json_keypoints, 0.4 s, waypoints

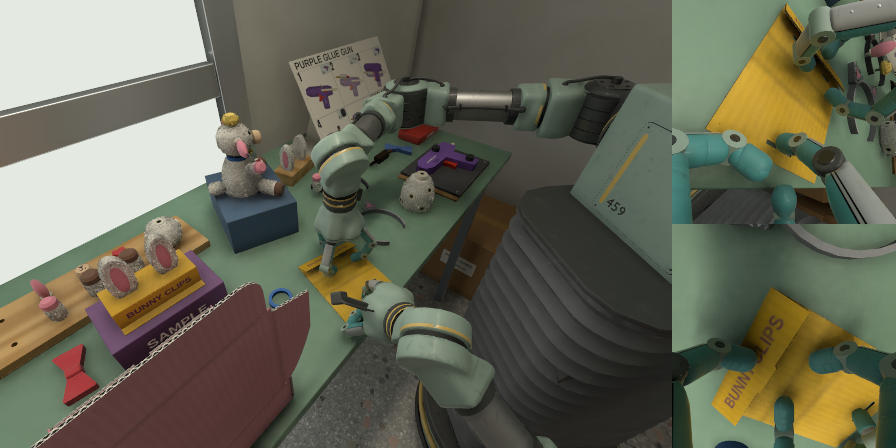R 544 -136 8, -2 3 -100, -50 87 3, 48, tips 0 -33 132, 27 16 132, -27 16 132. L 504 -38 12, 13 -76 -63, 10 -63 77, 10, tips 0 0 147, 17 -10 108, -17 -10 108. Base. Camera 617 318 516, -11 -74 -66, -99 12 2
{"right": {"points": [546.0, -139.4, 128.0, 560.5, -165.5, 7.0, 526.9, -106.8, 9.2], "thumb": [0.0, -33.4, 132.4], "index": [26.5, 15.7, 132.4], "middle": [-27.1, 15.8, 132.2]}, "left": {"points": [488.2, 53.1, 88.2, 505.2, -47.6, 23.5, 502.1, -29.1, 0.6], "thumb": [0.0, 0.2, 146.8], "index": [16.6, -9.5, 108.3], "middle": [-16.7, -9.6, 108.1]}, "base": [0.0, 0.0, 0.000]}

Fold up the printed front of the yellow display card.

{"right": {"points": [557.9, -159.5, 156.0, 567.0, -176.3, 32.8, 533.6, -118.0, 41.0], "thumb": [0.0, -31.8, 132.2], "index": [27.1, 16.2, 132.3], "middle": [-27.8, 16.3, 132.4]}, "left": {"points": [488.5, 51.5, 81.8, 505.2, -49.5, 17.1, 501.6, -28.9, -7.8], "thumb": [0.0, -4.0, 144.4], "index": [16.2, -10.0, 108.4], "middle": [-16.6, -9.5, 108.9]}, "base": [0.1, 0.1, 0.000]}
